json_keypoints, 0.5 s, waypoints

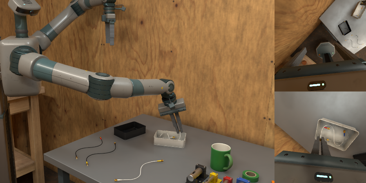R 806 -393 62, 37 10 -92, -87 39 -31, 8. L 538 84 463, 0 0 -100, 0 -100 0, 128. Camera 225 -1673 625, 26 93 -25, 96 -26 1
{"right": {"points": [761.0, -404.9, 172.3, 817.7, -398.1, 65.9, 793.4, -387.2, 57.3]}, "left": {"points": [537.9, 83.9, 583.3, 538.2, 9.7, 463.3, 538.0, 157.7, 463.2]}}

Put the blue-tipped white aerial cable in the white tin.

{"right": {"points": [755.8, -411.2, 133.1, 814.2, -398.4, 28.6, 796.6, -392.0, 21.5]}, "left": {"points": [538.6, 84.4, 582.8, 538.8, 10.3, 462.9, 538.6, 158.3, 462.8]}}
